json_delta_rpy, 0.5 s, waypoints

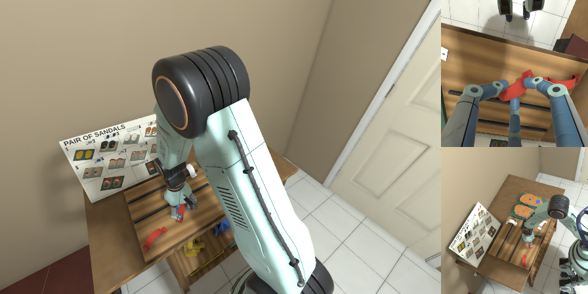R 372 -69 92, 0 0 -100, 59 81 0, 31, tips 0 -21 147, 23 13 147, -20 12 147. Base. Camera 23 143 737, 46 -61 -65, -80 -60 0

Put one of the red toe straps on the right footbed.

{"arm": {"position": {"x": 26.1, "y": -197.5, "z": 4.7}, "rotation": {"roll": 0.0, "pitch": 0.5, "yaw": -19.4}, "grip": 0.19, "thumb": {"thumb_x": 0.0, "thumb_y": 1.7, "thumb_z": -1.2}, "index": {"index_x": 0.3, "index_y": 0.1, "index_z": 0.1}, "middle": {"middle_x": 2.4, "middle_y": -3.1, "middle_z": -1.1}}, "base": {"forward": 0.0, "left": 0.1, "turn_left": 0.0}}
